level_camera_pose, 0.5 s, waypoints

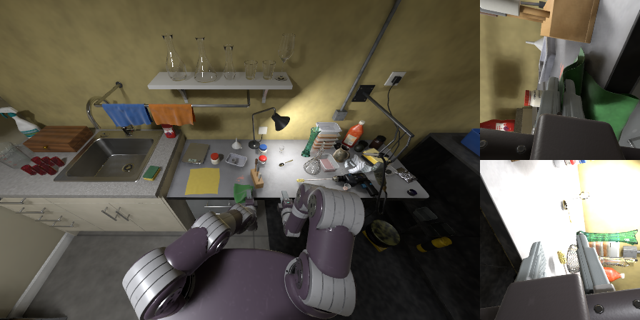R 251 825 461, 7 34 94, 3 -94 34, 39. L 56 900 529, 0 19 98, 2 98 -19, 6. Base. Head 0 48. Camera 1740, 0 74 67, 100 0 0
R563706365507534594503406534039 L514725382500519598502598481006 B500500500 E500500

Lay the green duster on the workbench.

L514726381499519598501598481004
